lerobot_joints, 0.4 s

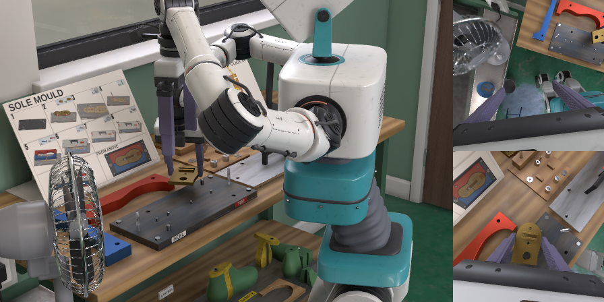R joints 97 23 -105 100 -93 95 -22, 447 -155 76, 4 -33 -94, -99 -13 0, 70. L joints 144 65 -100 114 -51 115 -124, 301 300 359, 0 0 -100, 0 -100 0, 128. Torso joints 336. Base. Camera -152 1599 887, 25 -89 -38, -97 -26 -1
{"right_j1.pos": 96.7, "right_j2.pos": 23.3, "right_j3.pos": -105.4, "right_j4.pos": 99.7, "right_j5.pos": -93.4, "right_j6.pos": 94.6, "right_j7.pos": -22.0, "right_grip.pos": 54, "left_j1.pos": 143.9, "left_j2.pos": 65.0, "left_j3.pos": -99.8, "left_j4.pos": 114.5, "left_j5.pos": -51.1, "left_j6.pos": 115.1, "left_j7.pos": -123.5, "left_grip.pos": 100, "t1.pos": 336.3, "forward.pos": 0.0, "left.pos": 0.0, "turn_left.pos": 0.0}

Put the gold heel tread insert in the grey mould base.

{"right_j1.pos": 98.6, "right_j2.pos": 23.0, "right_j3.pos": -106.8, "right_j4.pos": 108.1, "right_j5.pos": -100.9, "right_j6.pos": 88.5, "right_j7.pos": -45.5, "right_grip.pos": 47, "left_j1.pos": 143.9, "left_j2.pos": 65.1, "left_j3.pos": -99.8, "left_j4.pos": 114.6, "left_j5.pos": -51.1, "left_j6.pos": 115.1, "left_j7.pos": -123.5, "left_grip.pos": 100, "t1.pos": 336.8, "forward.pos": -0.2, "left.pos": 0.0, "turn_left.pos": 0.0}
